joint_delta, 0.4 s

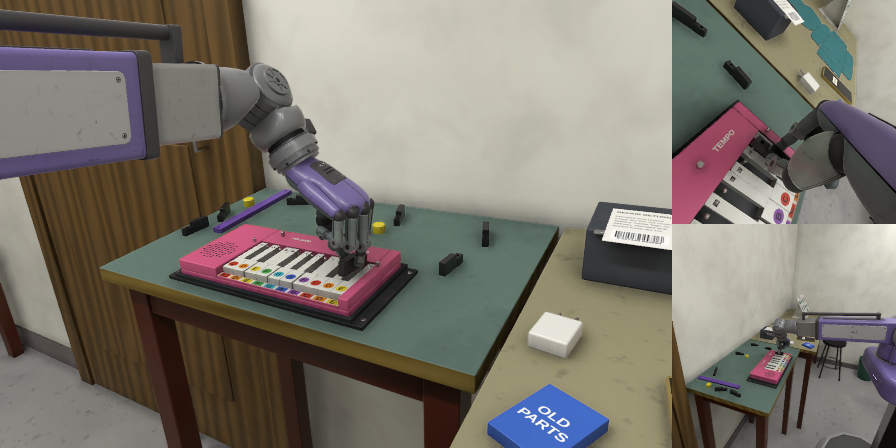R joints 8 83 72 -34 -83 89, 596 -172 916, -3 5 -100, -5 -100 -5, 0, tips 24 44 121, 22 65 123, 7 37 86, -9 31 79, -18 32 71. Torso joints 694. Base. Camera 31 -453 1214, 83 42 -37, 43 -90 -7

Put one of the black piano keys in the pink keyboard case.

R500493501499506504500t500504498i500495499m500499500r500500499l500501500 B500500500
